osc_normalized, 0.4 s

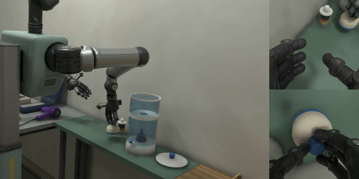R 530 -86 913, 21 2 -98, 34 94 9, 20, tips 0 -16 144, 23 9 145, 0 22 148, -23 9 144. L 553 201 1004, 38 -71 -60, -88 -47 0, 25, tips 0 22 145, 23 -21 147, 0 -21 146, -23 -21 146. Camera -698 -1248 1506, 75 62 -22, 65 -75 9

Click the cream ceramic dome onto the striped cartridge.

[0.005, 0.002, 0.032, 0.008, -0.003, 0.000, 0.92, 0.000, 0.000, 0.000, 0.000, 0.000, 0.000, 0.000, 0.000, 0.000, 0.000, 0.000, 0.000, 0.000, 0.000, 0.000, 0.000, 0.000, 0.000, 0.59, 0.000, 0.000, 0.000, 0.000, 0.000, 0.000, 0.000, 0.000, 0.000, 0.000, 0.000, 0.000]
